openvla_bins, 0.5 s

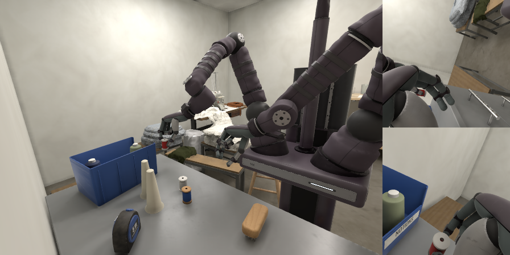R -112 63 767, -29 95 6, -84 -29 46, 4, tips 16 25 139, 16 53 141, 7 36 68, -9 35 60, -22 35 54. L 123 114 659, -51 85 14, 42 38 -82, 41, tips 15 -14 139, 24 -70 141, 6 -70 141, -9 -32 70, -22 -32 62. Camera 346, -5 -96 -26

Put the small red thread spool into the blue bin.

95 97 88 133 127 117 0 128 128 128 128 128 128 128 128 128 128 128 128 128 128 128 128 128 128 128 128 128 92 128 128 128 128 128 128 128 128 128 128 128 128 128 128 128
